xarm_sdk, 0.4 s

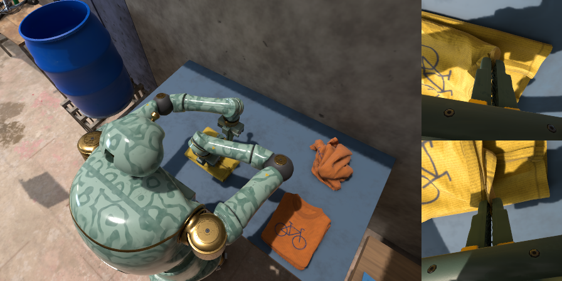R 360 -15 77, 13 0 -99, -1 -100 0, 4. L 514 -18 80, -9 0 -100, -1 -100 0, 4. Base. Camera 36 -354 1020, 38 37 -85, 60 -80 -8
right.set_servo_cartesian([360.2, -15.1, 77.2, 179.9, -7.5, -0.8])
right.set_gripper_position(33)
left.set_servo_cartesian([513.5, -18.5, 80.4, 180.0, 5.5, -0.5])
left.set_gripper_position(29)
base.move(0.0, 0.0, 0.0)

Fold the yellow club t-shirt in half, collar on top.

right.set_servo_cartesian([358.1, -48.6, 48.2, 179.8, -7.5, -0.8])
right.set_gripper_position(0)
left.set_servo_cartesian([511.5, -51.6, 51.2, 180.0, 5.2, -0.6])
left.set_gripper_position(45)
base.move(0.0, -0.2, 0.0)
